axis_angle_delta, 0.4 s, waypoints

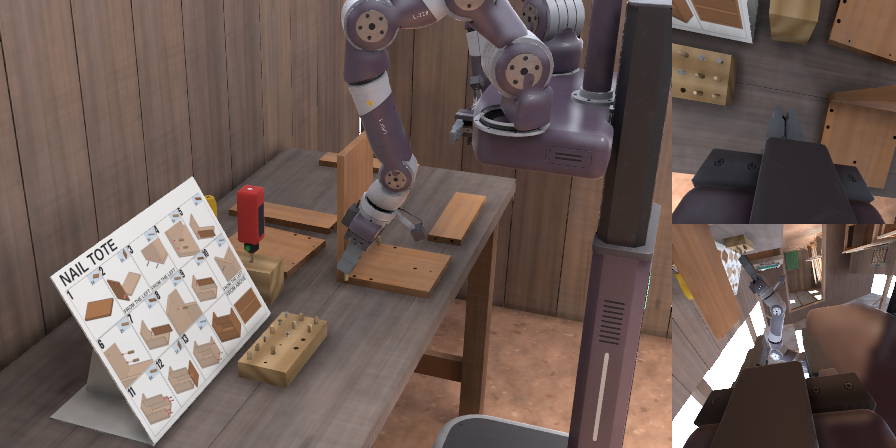R 207 -119 995, 0 100 -1, -100 0 -2, 49. L 334 271 857, 42 1 -91, -1 -100 -2, 6. Base. Camera -204 1730 1663, 33 -85 -42, -93 -36 0

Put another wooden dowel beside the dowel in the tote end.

right position: 0.0 -0.1 0.0; rotation: -0.92 -0.18 -0.36 0.1
left position: -1.3 -17.1 -0.2; rotation: -0.97 -0.21 0.13 0.7; gripper: 0.0
